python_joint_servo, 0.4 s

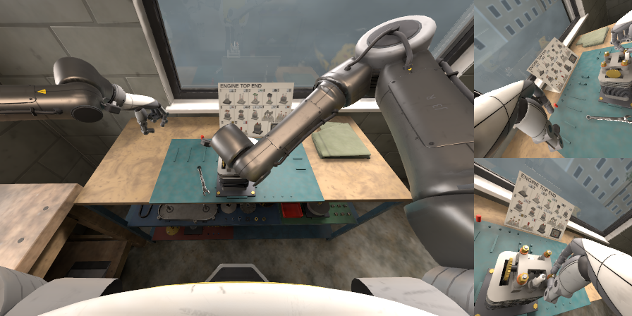R joints 99 33 -103 136 62 -97 157, 494 -28 209, 3 0 -100, 86 -51 3, 1, tips 18 38 122, 19 62 123, 7 47 70, -10 45 62. L joints 85 89 -90 129 77 -40 31, 581 288 296, 0 0 -100, -81 58 0, 13, tips 16 -30 123, 18 -72 124, 7 -47 80, -11 -44 71. Torso joints 824. Base. Head 0 50. Camera 133 3 668, 64 0 -77, 0 -100 0
right.servo_j([1.726, 0.576, -1.800, 2.375, 1.079, -1.691, 2.746])
right.gripper.move(0.001)
right.move_thumb(0.018, 0.038, 0.122)
right.move_index(0.019, 0.062, 0.123)
right.move_middle(0.007, 0.047, 0.070)
right.move_ring(-0.010, 0.045, 0.062)
left.servo_j([1.490, 1.559, -1.568, 2.256, 1.343, -0.691, 0.542])
left.gripper.move(0.013)
left.move_thumb(0.016, -0.030, 0.123)
left.move_index(0.018, -0.072, 0.124)
left.move_middle(0.007, -0.047, 0.080)
left.move_ring(-0.011, -0.044, 0.071)
torso.move(0.824)
base.move(0.000, 0.000, 0.000)
head.move(-0.002, 0.873)

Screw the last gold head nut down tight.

right.servo_j([1.702, 0.773, -1.954, 2.457, 0.586, -1.318, 2.171])
right.gripper.move(0.003)
right.move_thumb(0.017, 0.035, 0.122)
right.move_index(0.019, 0.064, 0.123)
right.move_middle(0.007, 0.047, 0.071)
right.move_ring(-0.010, 0.045, 0.063)
left.servo_j([1.490, 1.559, -1.569, 2.256, 1.342, -0.689, 0.542])
